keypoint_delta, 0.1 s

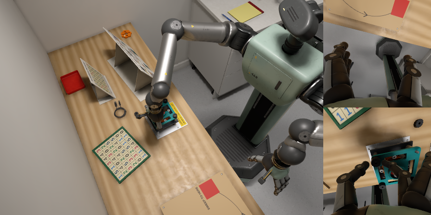R -66 1096 568, -1 100 4, -34 -4 94, 29, tips 0 -28 144, 23 103 128, 0 19 147, -23 103 128. L 369 944 257, 0 100 0, -61 0 80, 126, tips 0 76 145, 23 -74 147, 0 -74 147, -23 -74 147. Base. Camera 1222, -3 86 51, 100 4 0

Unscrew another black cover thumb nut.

R498500500480501486531499516t500496500i500500500m500509499r500500500 L500500500 B500500500
